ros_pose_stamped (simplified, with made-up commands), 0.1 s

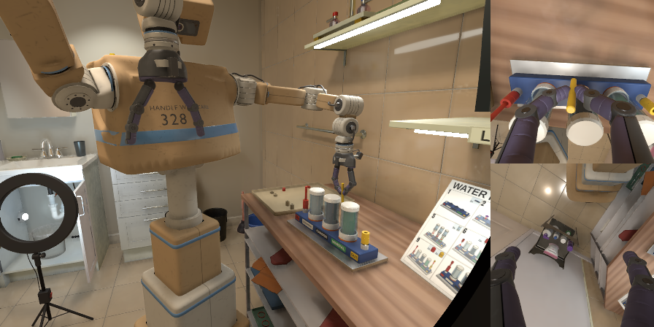R 293 -186 1235, 0 0 -100, 0 100 0, 126, tips 0 -74 146, 0 74 147. L 355 456 968, 1 3 -100, 96 -29 0, 2, tips 0 10 145, 0 -8 146. Base. Camera 765 -442 1286, -70 68 -22, 70 71 -2
right_pose: {position: {x: 0.2935, y: -0.1861, z: 1.2352}, orientation: {x: -0.001, y: -1.000, z: 0.000, w: 0.001}}
right_gripper: {position: 0.1261}
right_thumb: {thumb_x: 0.0000, thumb_y: -0.0744, thumb_z: 0.1461}
right_index: {index_x: 0.0000, index_y: 0.0737, index_z: 0.1467}
left_pose: {position: {x: 0.3555, y: 0.4556, z: 0.9684}, orientation: {x: -0.802, y: -0.597, z: -0.013, w: 0.011}}
left_gripper: {position: 0.0016}
left_thumb: {thumb_x: 0.0000, thumb_y: 0.0098, thumb_z: 0.1447}
left_index: {index_x: 0.0000, index_y: -0.0084, index_z: 0.1461}
base: {forward: 0.0000, left: 0.0000, turn_left: 0.000}

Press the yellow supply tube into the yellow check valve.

right_pose: {position: {x: 0.2934, y: -0.1861, z: 1.2350}, orientation: {x: -0.001, y: -1.000, z: 0.000, w: 0.001}}
right_index: {index_x: 0.0000, index_y: 0.0736, index_z: 0.1468}
left_pose: {position: {x: 0.3788, y: 0.4462, z: 0.9716}, orientation: {x: -0.849, y: -0.528, z: -0.026, w: 0.012}}
left_gripper: {position: 0.0000}
left_thumb: {thumb_x: 0.0000, thumb_y: -0.0187, thumb_z: 0.1268}
left_index: {index_x: 0.0000, index_y: 0.0329, index_z: 0.1145}
base: {forward: 0.0000, left: 0.0001, turn_left: 0.000}
